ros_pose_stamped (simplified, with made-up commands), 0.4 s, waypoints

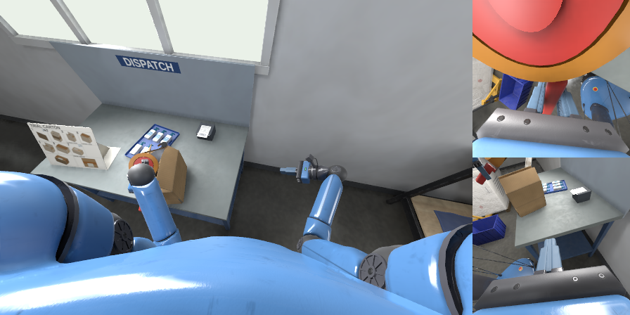R 483 -185 279, 22 85 -48, 97 -25 0, 0. L 291 426 308, 0 40 -92, 13 -91 -39, 26. Base. Camera 99 7 975, 53 6 -84, 11 -99 0
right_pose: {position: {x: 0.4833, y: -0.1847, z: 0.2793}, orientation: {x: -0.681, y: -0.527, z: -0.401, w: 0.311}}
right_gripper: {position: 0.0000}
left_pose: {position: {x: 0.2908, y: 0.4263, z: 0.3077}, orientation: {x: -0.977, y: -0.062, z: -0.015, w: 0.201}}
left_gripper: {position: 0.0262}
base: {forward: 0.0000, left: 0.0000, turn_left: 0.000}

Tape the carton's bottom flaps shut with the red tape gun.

right_pose: {position: {x: 0.4837, y: -0.1848, z: 0.2790}, orientation: {x: -0.681, y: -0.527, z: -0.401, w: 0.311}}
right_gripper: {position: 0.0002}
left_pose: {position: {x: 0.2913, y: 0.4262, z: 0.3088}, orientation: {x: -0.977, y: -0.063, z: -0.020, w: 0.202}}
left_gripper: {position: 0.0000}
base: {forward: -0.0002, left: 0.1030, turn_left: 0.006}
